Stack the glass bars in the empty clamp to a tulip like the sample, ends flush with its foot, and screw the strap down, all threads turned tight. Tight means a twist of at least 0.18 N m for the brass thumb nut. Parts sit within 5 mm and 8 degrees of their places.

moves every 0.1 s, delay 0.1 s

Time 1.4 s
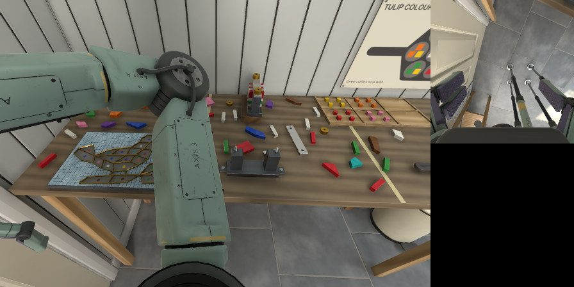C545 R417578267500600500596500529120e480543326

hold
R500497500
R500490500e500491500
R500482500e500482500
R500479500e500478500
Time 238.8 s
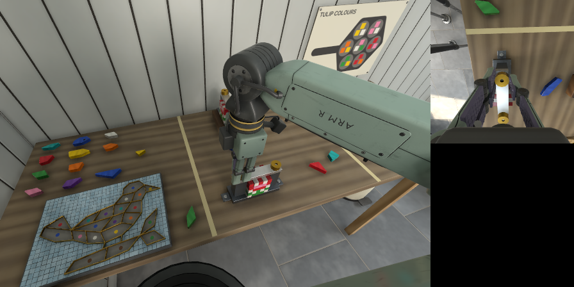C545 R512593317500600500483500599024e575542253

R501501500500522500508
R501501500500506500500
R500500500
hold
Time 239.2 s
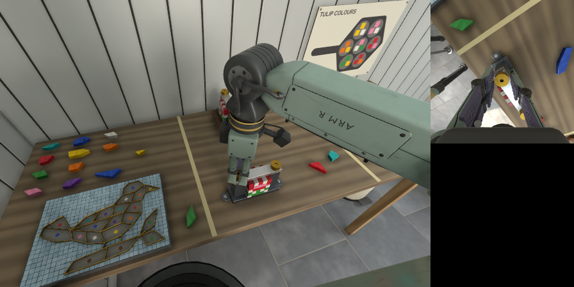C545 R512593317500600500524500597032e575542253

R500500500500500500500
R500500500500488500500
R500500500500466500500
R499500501500449500500
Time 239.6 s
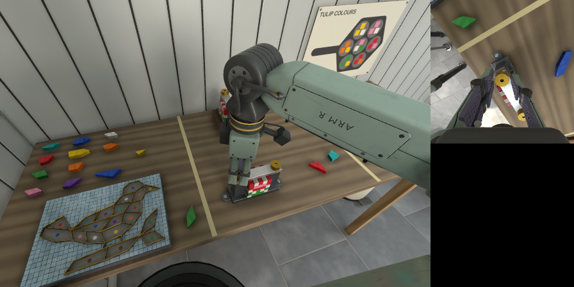C545 R512593317500600500512500599032e575543253

R499500500500443500500e505519511
R500500500500442500500e502509505
R500500500500442499500e502504502
R500500500500442500500e500499500
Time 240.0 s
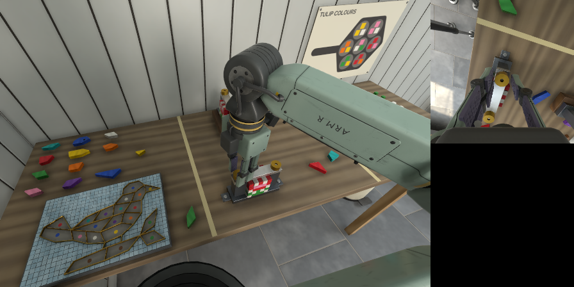C545 R512593317500600500427500569032e577551258

R500500500500443500500e500500500
R500500500500442500500e500501501
R500500500501442500500e500500499
R500500500500442500500e499495497
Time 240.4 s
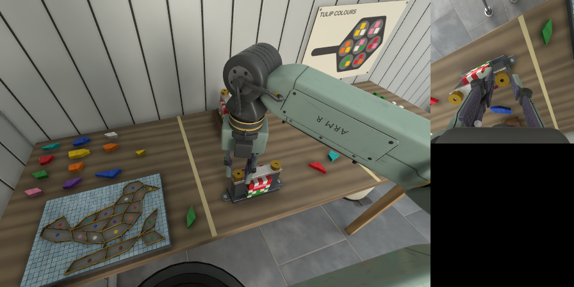C545 R512593317500600500400500492032e577551258

R500500499500444500500e500501500
R500500500500443500500e500503502
R500500500500442500500e500499499
R500500500500442500500e500501501
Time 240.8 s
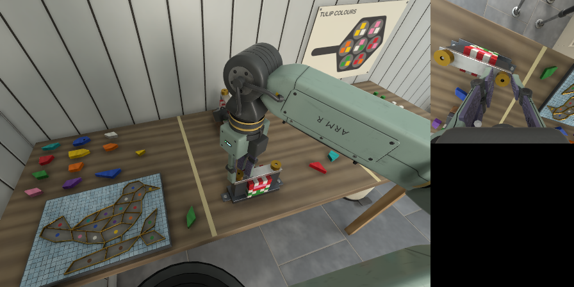C545 R512593317500600500438500421032e577551257

R500500500500443500500e501502501
R500500500500442500500e500498499
R500500500500442500500e499496498
R500500500500444500500e500501500
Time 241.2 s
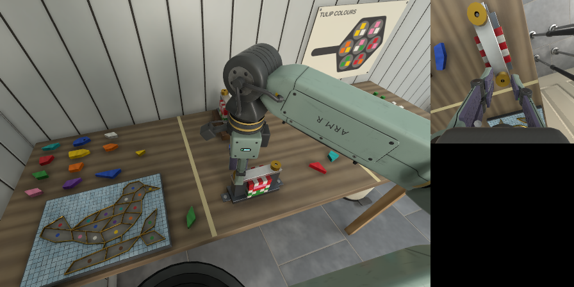C545 R512593317500600500517500401032e577551257

R500500500500444500500e500500500
R500500500500443500500e501500499
R500500500500443500500e501502501
R500500500500443500500e500501501
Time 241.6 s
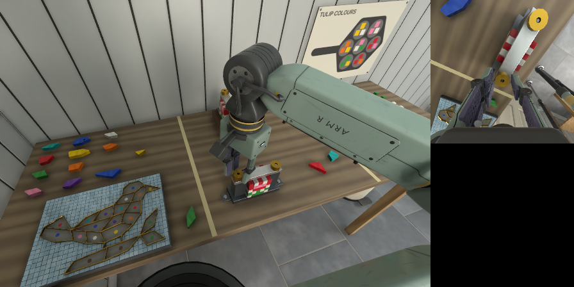C545 R512593317500600500577500436032e577551258

R500500500500442500500e500500500
R500500500501442500500e500502500
R500500500501442500500
R500500500500454500500e503518510
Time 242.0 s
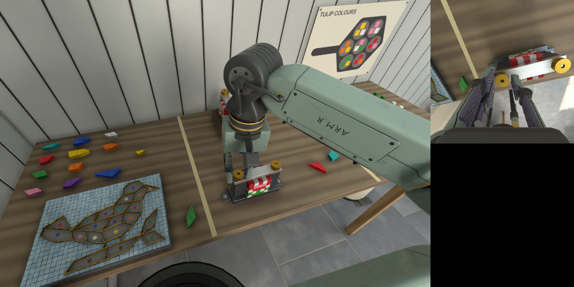C545 R512593317500600501597500525032e578554259

R500500500500477500500
R500500500500494499500
hold
hold
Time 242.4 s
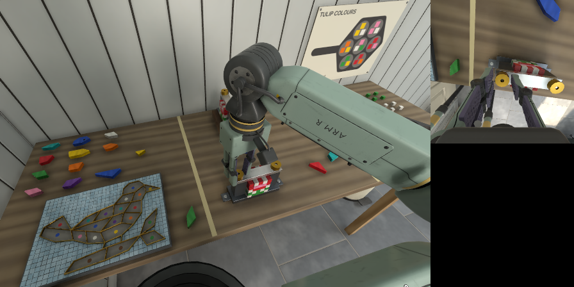C545 R512593317500600500590500545032e578556260

R501500501500500500484
hold
hold
hold
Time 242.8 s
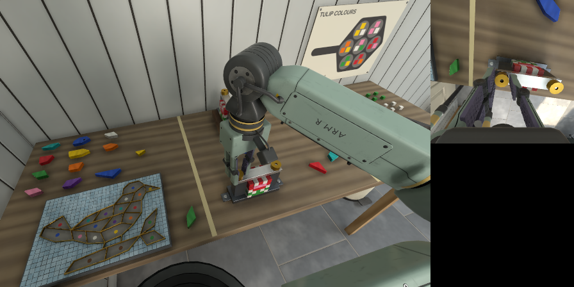C545 R512593317500600500589500545025e578556261

hold
hold
hold
hold
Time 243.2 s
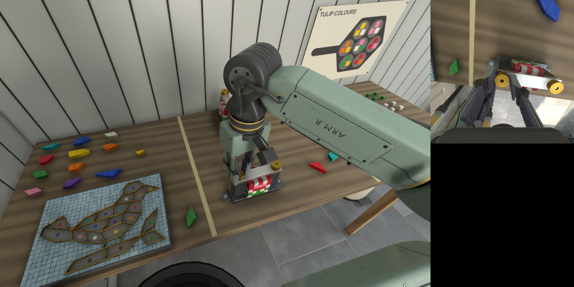C545 R512593317500600500590500545024e578556261

R500500500500513500500
R500500500500535500500
R500501500500551500500e495472484
R500501500500557500500
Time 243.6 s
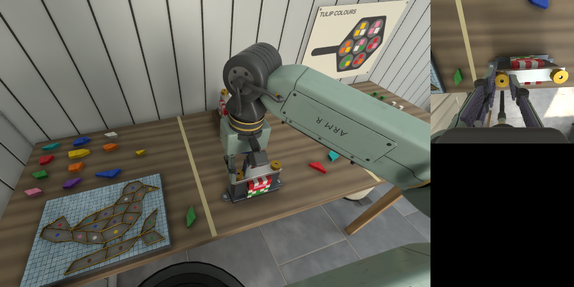C545 R512593317500600500600500504024e577550257

R500501500500558500500
R500501500500558500500e495482490
R500501500500557500500e499496497
R500501500500557500500e501502500
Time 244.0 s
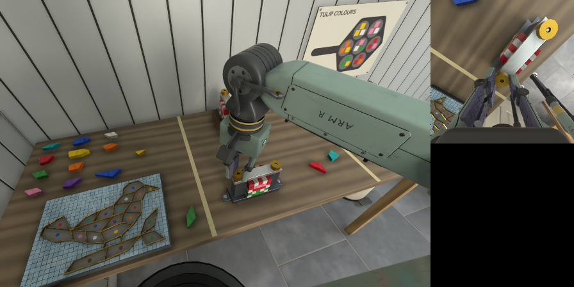C545 R512593317500600500569500428024e575542253

R500501500500557500500e500499499
R500501500500557500500e500499499
R500501501500558501500e500500500
R499501501500557501500e500500500
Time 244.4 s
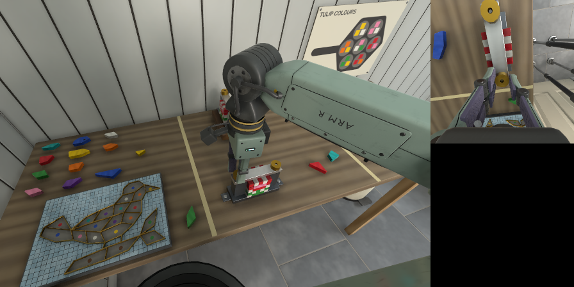C545 R512593317500600500495500400024e575542253

R499501501500558500500e500500501
R500501501500557500500e501504502
R500501501500558500500e501504502
R500501501500558500500e500499500
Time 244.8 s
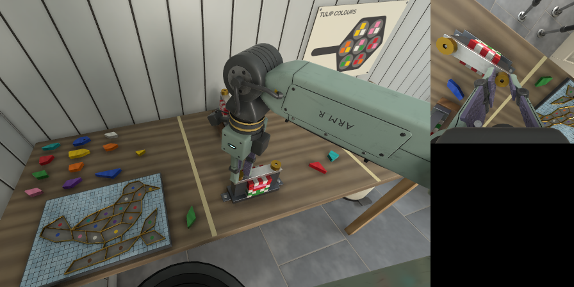C545 R512593317500600500423500437024e575542253

R500501501500558500500e500499500
R500501502500558500500e500500500
R500501502500559500500e500500500
R500501502500558500500e500501501
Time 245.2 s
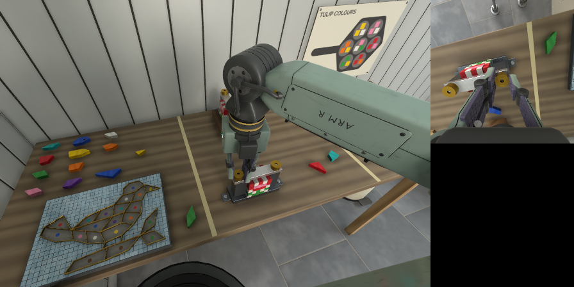C545 R512593317500600500401500515024e574541253

R500501501501557500500e501504502
R501501501501556500500e502505501
R501501501500557500500e501502501
R501501501500557500500e500501501
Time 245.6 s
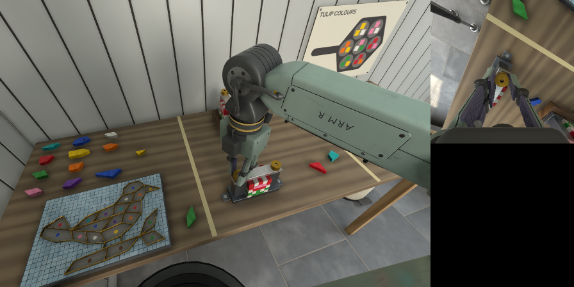C545 R512594317500600500436500577024e575542253

R501501501500558500500e499498499
R501501501500558500500e499497498
R501501501500545500510e500500500
R501501501500523500508
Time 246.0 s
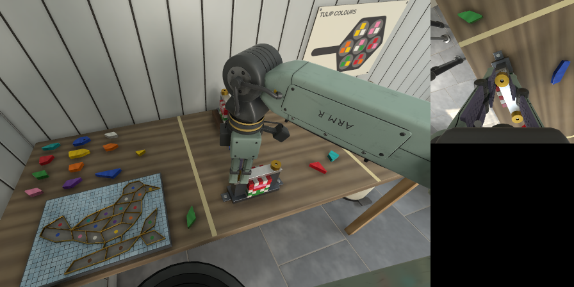C545 R512594317500600500519500598024e575541253

hold
hold
R500499500500487500500
R500499500500465500500
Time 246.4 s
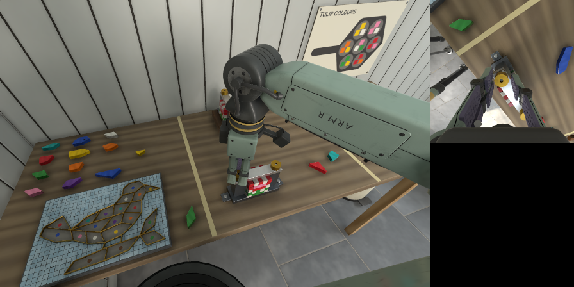C545 R512594317500600500523500597032e575542253

R500500500500448500500
R500501500500444500500e505520511
R500500500500442499500e503514509
R499500499500443499500e501505504
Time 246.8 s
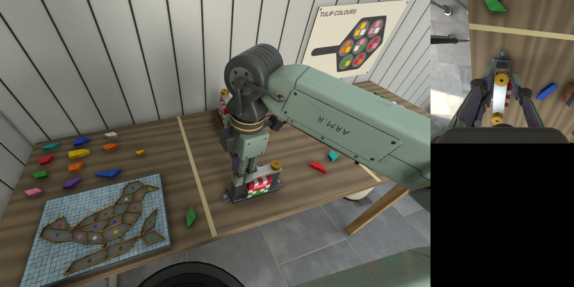C545 R512594317500600500444500583032e577551258

R499500500500443500500e500498499
R500500500500442500500e499495497
R500500500500444500500e500500500
R500501499500442500500e500501500
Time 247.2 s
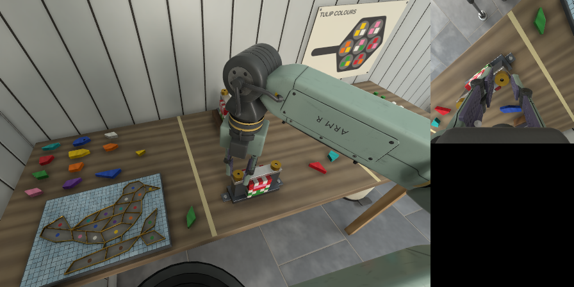C545 R512594317500600500403500524032e577551258

R500500500500443500500e500499499
R500500500500442500500e501502500
R500500500500442500500e500501500
R500500500500443500500e500499499
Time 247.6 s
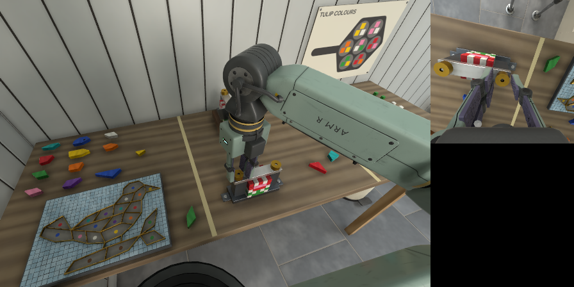C545 R512594317500600500423500436032e577551258

R500500500500443500500e500499499
R500500500500443500500e500498499
R500500500500443500500e500501501
R500500500500443500500e501502501
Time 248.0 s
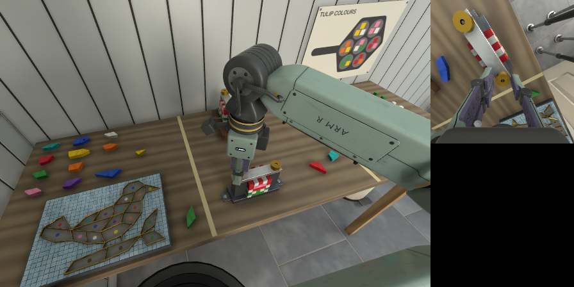C545 R512594317500600500495500400032e577551257

R500500500500442500500e500499499
R501500500500442500500e500500500
R501500500500442500500e500502501
R500500500500442500500e500500500
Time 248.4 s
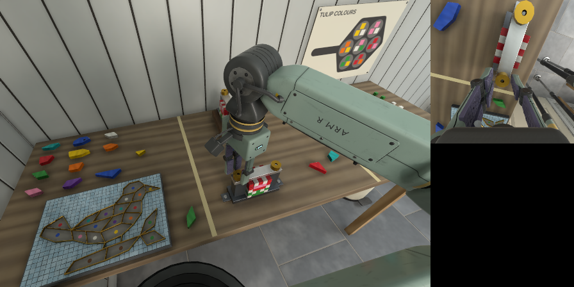C545 R512594317500600500571500429032e577552258

R500500500501443500500e499500500
R500500500501443500500e499501501
R500500500500442500500e499498500
R500500500500443499500e501508506
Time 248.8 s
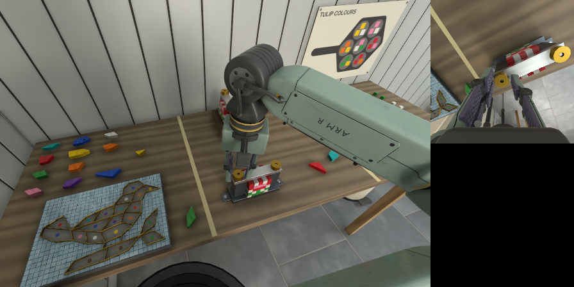C545 R512594317500600500600500504032e577551257

R500500500500454499500
R500500500500477500500
hold
R500500500
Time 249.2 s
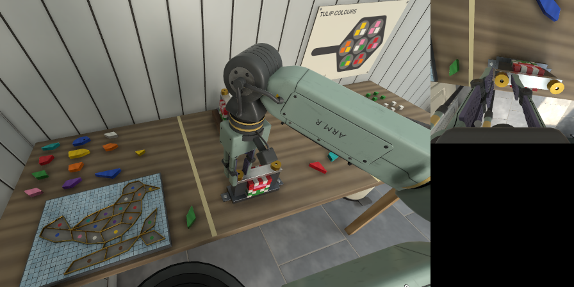C545 R512593317500600500589500545032e578556260

hold
R500500500500501500484
R500500500
R500500500500500500500
hold
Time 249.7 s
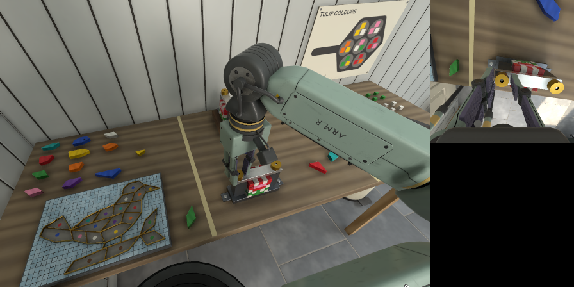C545 R512593317500600500590500544025e578556260

hold
hold
hold
hold
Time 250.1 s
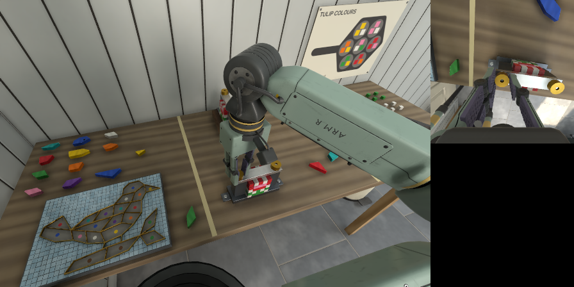C545 R512593317500600500590500544024e578556260

R500500500500513500500e499491495
R500500500500535500500
R500500500500550500500e494470483
R500500500500557500500
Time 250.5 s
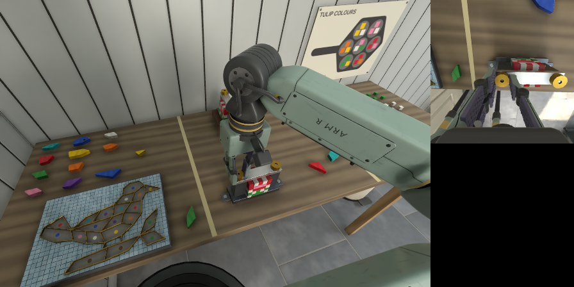C545 R512594317500600500599500513024e577549256

R500500500500557500500e492474486
R500500500500558500500e496486493
R500500500500557500500e499497499
R500500500500558500500e501503502
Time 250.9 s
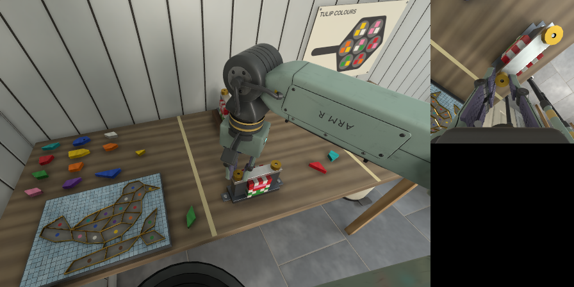C545 R512594317500600500583500445024e575542253

R500500500500558500500e499498499
R500500500500558500500e499497498
R500501500500558500500e500500500
R500501501500558500500e501502501
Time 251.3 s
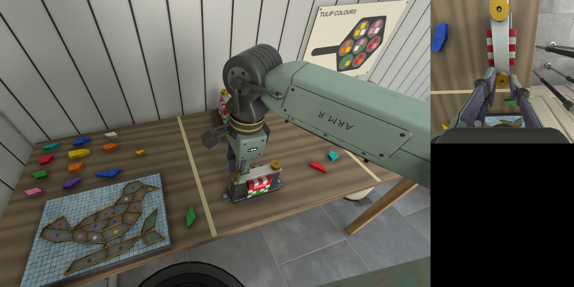C545 R512594317500600500516500401024e575541252

R500501501500558500500e501500500
R500501501500558500500e501502501
R500501501500558500500e502504502
R500501501500559500500e499498500
